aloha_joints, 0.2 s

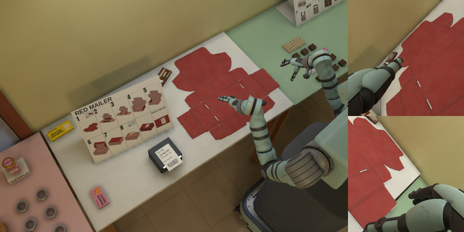R joints 13 7 6 131 53 -128 49, 417 -253 945, 0 0 -100, 100 0 0, 77, tips 43 9 104, 19 98 100, 3 99 104. L joints 20 -7 -12 117 27 -120 54, 454 109 930, 0 0 -100, -100 0 0, 26, tips 46 -86 64, 22 -121 81, 3 -129 86. Torso joints 297. Base. Camera -19 855 2404, 38 -31 -87, -66 -76 -1
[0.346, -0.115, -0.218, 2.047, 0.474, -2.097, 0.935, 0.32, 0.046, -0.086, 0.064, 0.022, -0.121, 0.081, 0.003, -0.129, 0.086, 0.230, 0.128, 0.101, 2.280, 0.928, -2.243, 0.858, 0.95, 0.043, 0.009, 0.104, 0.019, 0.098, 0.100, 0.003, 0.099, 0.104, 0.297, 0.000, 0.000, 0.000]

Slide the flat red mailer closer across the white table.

[0.347, -0.115, -0.219, 2.047, 0.474, -2.097, 0.936, 0.31, 0.046, -0.087, 0.063, 0.022, -0.120, 0.081, 0.003, -0.129, 0.086, 0.229, 0.128, 0.101, 2.280, 0.929, -2.242, 0.858, 0.37, 0.052, 0.083, 0.065, 0.023, 0.120, 0.081, 0.003, 0.124, 0.090, 0.297, 0.000, 0.000, 0.000]
